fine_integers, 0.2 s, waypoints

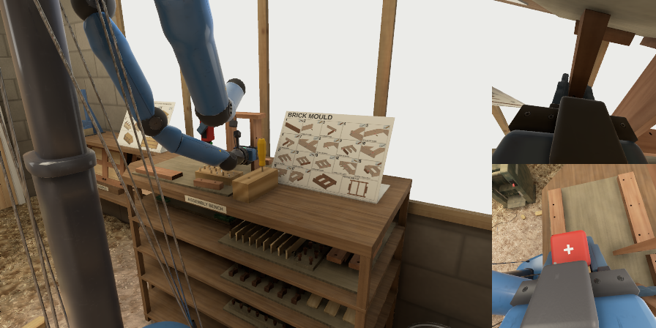R 457 273 212, -19 67 -72, 96 27 0, 46. L 668 187 106, 97 25 0, -25 97 0, 22. Base. Camera -261 -782 455, 63 72 -30, 74 -67 -3
45717,27320,21208,-14885,-19554,-6047,4613,66814,18682,10617,-1995,15647,2011,2209,0,0,0

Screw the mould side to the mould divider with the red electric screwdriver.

45738,27316,20825,-14888,-19557,-6065,3651,66792,18745,10429,-1992,15732,2045,0,-18,-6,-2
